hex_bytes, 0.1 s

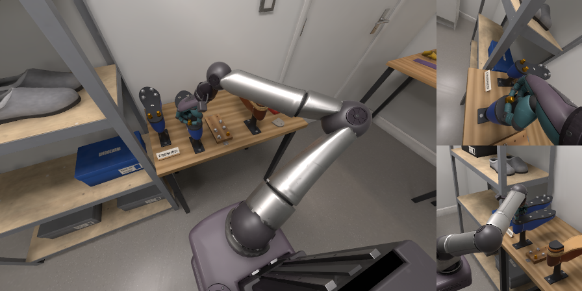R -110 458 458, 0 100 0, -98 0 21, 6, tips 18 32 107, 18 61 109, 6 44 74, -10 40 66, -21 39 59. Base. Camera 627, 0 79 61, 100 0 0

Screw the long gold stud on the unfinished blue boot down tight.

7F87F77FF804803A12FA280080D7EB8077CF7E98007FF7E48017FF7E8800800800800800800
